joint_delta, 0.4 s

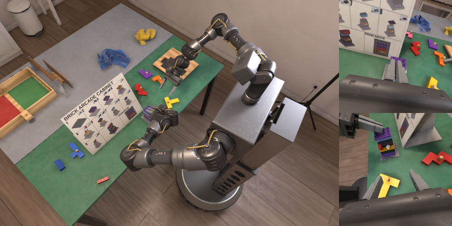R joints 89 37 -124 103 -14 8 -109, 520 -107 96, 9 70 -70, 99 -13 0, 72. L joints 59 27 -93 122 -30 -90 -61, 519 85 111, 84 -10 -54, -12 -99 0, 5. Torso joints 715. Base. Camera 67 609 1297, 25 -43 -87, -84 -55 3

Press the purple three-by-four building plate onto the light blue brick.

R501501500502499500500500 L460509560515517498426502 B500500500
